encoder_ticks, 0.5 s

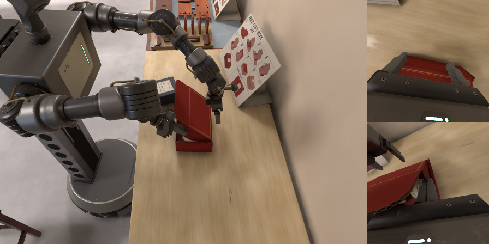R joints 107 0 -128 124 -74 -49 40, 540 -92 147, 75 5 -66, 1 -100 -7, 2. L joints 98 -7 -129 51 -58 22 -20, 680 61 102, 16 1 -99, 8 -100 1, 100. Torso joints 714. Base. Camera 599 -663 1028, -6 57 -82, 99 10 0
3264,2044,586,3457,1206,1496,2502,2,3165,1970,578,2629,1393,2300,1816,100,714,0,0,2048

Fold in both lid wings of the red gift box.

3261,2052,588,3451,1217,1499,2485,0,3090,1954,630,2582,1369,2223,1784,100,715,0,0,2048
